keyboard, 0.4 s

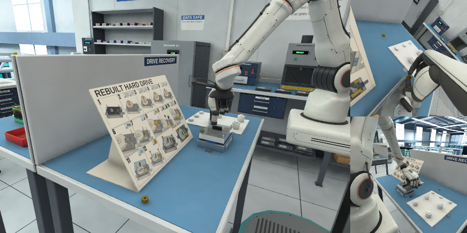R 185 316 898, 1 100 3, 14 -3 99, 7, tips 24 46 154, 25 87 156, 9 61 101, -14 58 88, -31 56 82. Base. Camera 369, 1 31 95, 100 -4 0

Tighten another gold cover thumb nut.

> a1 w2 q41 x1 middle -1 1 3 ring 0 0 3
